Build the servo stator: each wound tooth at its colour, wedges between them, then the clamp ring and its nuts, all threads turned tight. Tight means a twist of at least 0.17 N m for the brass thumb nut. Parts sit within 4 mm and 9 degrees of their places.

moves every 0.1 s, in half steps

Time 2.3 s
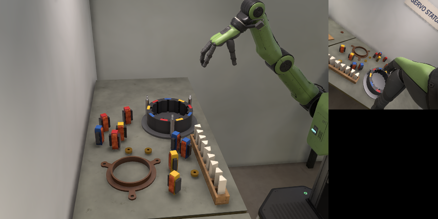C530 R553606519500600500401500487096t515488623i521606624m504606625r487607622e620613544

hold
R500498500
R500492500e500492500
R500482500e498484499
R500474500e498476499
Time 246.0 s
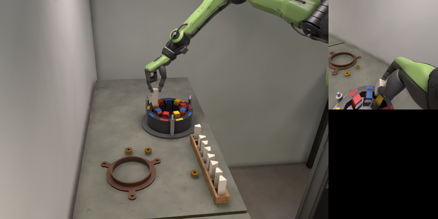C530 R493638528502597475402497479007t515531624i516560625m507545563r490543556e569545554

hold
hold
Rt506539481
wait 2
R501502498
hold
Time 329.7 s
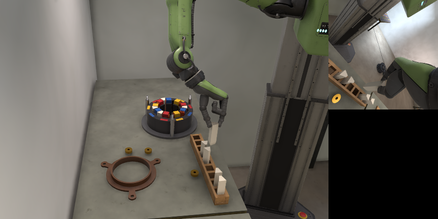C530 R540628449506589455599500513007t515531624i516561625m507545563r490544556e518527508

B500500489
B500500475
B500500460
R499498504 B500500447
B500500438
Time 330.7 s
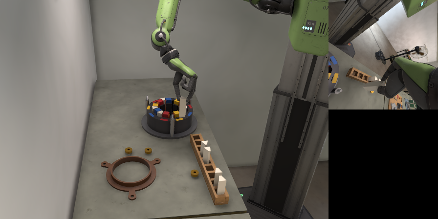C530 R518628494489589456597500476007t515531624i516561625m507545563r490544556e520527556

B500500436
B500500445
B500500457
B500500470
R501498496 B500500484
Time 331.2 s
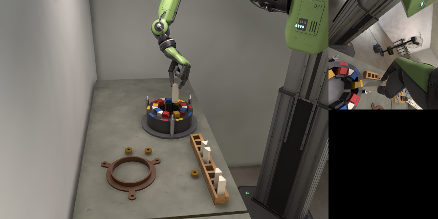C530 R514628518481589459591500458007t515531624i516561625m507545563r490544556e527527579

hold
hold
hold
hold
hold
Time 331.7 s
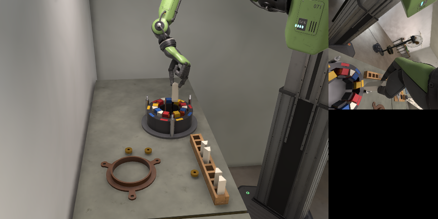C530 R514628519481589459590500457007t515531624i516561625m507545563r490544556e528527580

R484502513500502500500
R467502526500504500500
R451502541499506497500
R444502554499506497500
R442500560499506497500
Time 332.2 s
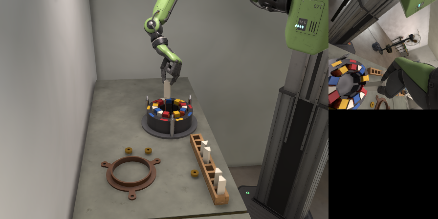C530 R506628525481589459589498454007t515531624i516561625m507545563r490544556e528530583

R447496557500506500500
R460494545502506501500
R474496529502504501500
R486498514
hold
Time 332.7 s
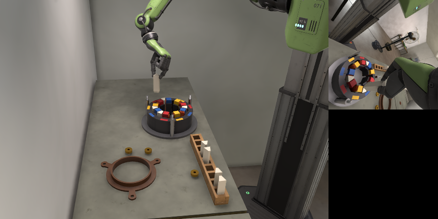C530 R495627538479589460587498450007t515531624i516561625m507545563r490544556e529533586

hold
hold
hold
R501506498e501508503
R501518498e501522503
R500534500e501536503
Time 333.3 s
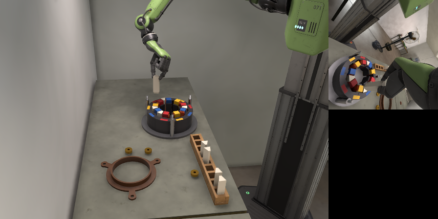C530 R495629538479589460587498450007t515531624i516561625m507545563r490544556e528535586

R498542499e501542503
R498542499e502544501
R498532499e500534500
hold
hold
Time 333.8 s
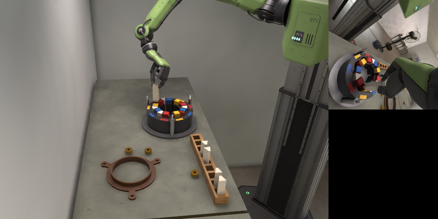C530 R494638538479589460587498450007t515531624i516561625m507545563r490544556e528544585

R503498499
hold
hold
hold
R500494500e501494503
R502486501e501486503
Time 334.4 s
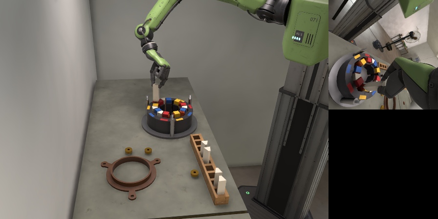C530 R494638538479589460587498450007t515531624i516561625m507545563r490544556e528543585

R502482501e501484503
hold
hold
hold
Rt507540480i508461478
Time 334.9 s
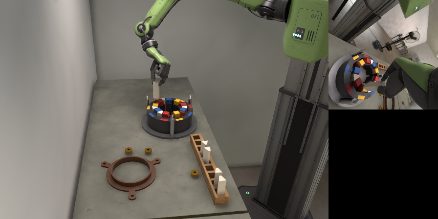C530 R495635538479589460587498450007t515531624i516561625m507545563r490544556e529541586

hold
R501500498
R501506498500496504500
R503512499502492507500
R502514501502488507500
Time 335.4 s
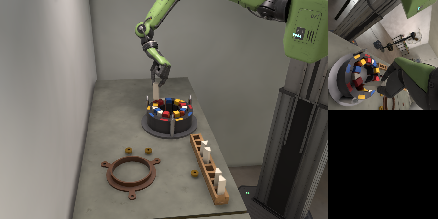C530 R495637538478589460588501453007t517531624i516561626m507545563r490544556e528541585

R502512501502488505500
hold
hold
R500500500
hold
R501502498
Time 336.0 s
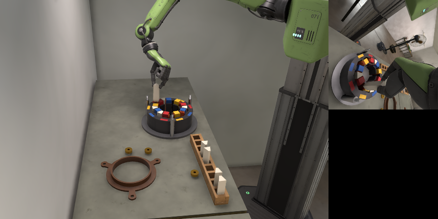C530 R495638538478589460590503458007t517531624i516561626m507545563r490544556e527541583

R501504498
R500504500
R500504500
R500508500
R500508500
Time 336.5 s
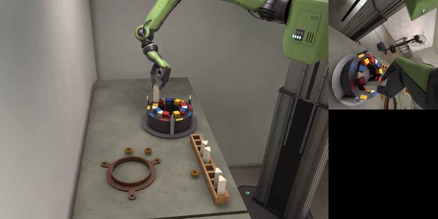C530 R495640538478589460590503458007t517531624i516561626m507545563r490544556e527543583

R500508500499500502500
R501508498e499508502
R501510498e500512500
R500510500e500514500
R500508500e500512500
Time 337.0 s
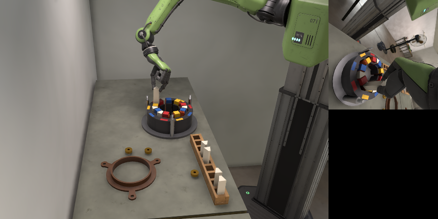C530 R495642538477588459590504458007t517531624i516561626m507545563r490544556e527545583

R500508500t504540480e500510500
R500508500e500508500
R500506500e500508500
R501506498e500506500
R501504498e500504500
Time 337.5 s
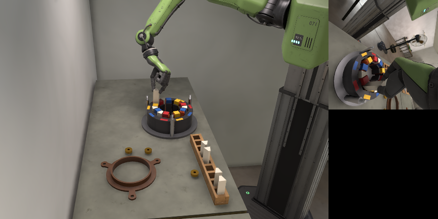C530 R495644538477588459590504458007t516531624i516561626m507545563r490544556e527547583

Re500504500
R500500500
hold
hold
R500502500
R500514500e500516500
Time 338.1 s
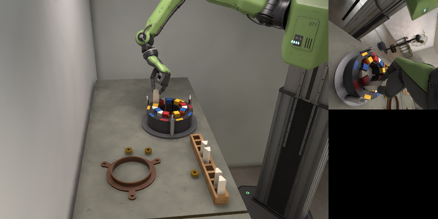C530 R495645538477588459590504458007t516531624i516561626m507545563r490544556e527548583

R501532498e500532500
R501546498e500544500
R498550499e500546500
R500548500e500546500
R501540498e500544500
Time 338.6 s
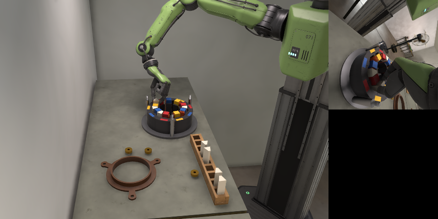C530 R495657538477589459590504458007t516531624i516561626m507545563r490544556e527559583

R501524498e500528500
Re500510500
hold
hold
hold
